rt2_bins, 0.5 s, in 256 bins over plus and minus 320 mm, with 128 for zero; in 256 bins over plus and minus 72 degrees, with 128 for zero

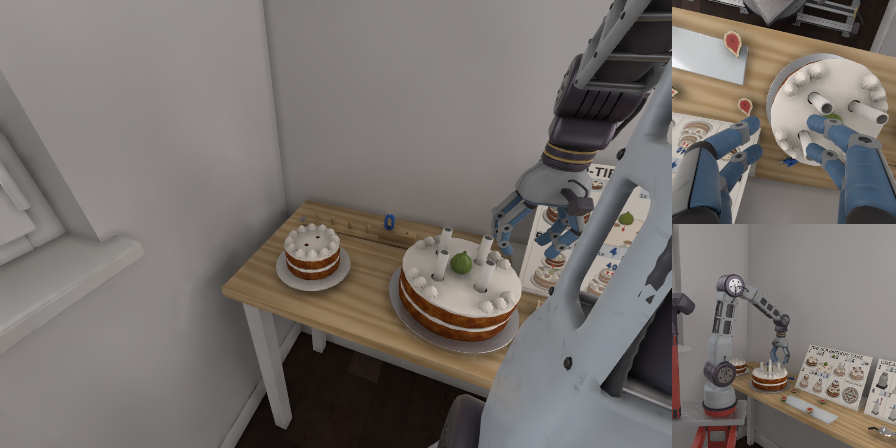R 541 -325 190, 1 -1 -100, 57 82 -1, 51, tips 18 -34 147, 18 33 147, -18 34 146, -18 -34 146. Base. Head -26 34. Camera 323 152 507, 74 -36 -57, -43 -90 0

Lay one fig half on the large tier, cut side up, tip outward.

0 115 98 87 129 128 142 150 128 128 128 128 128 128 128 128 128 128 128 128 128 128 128 128 128
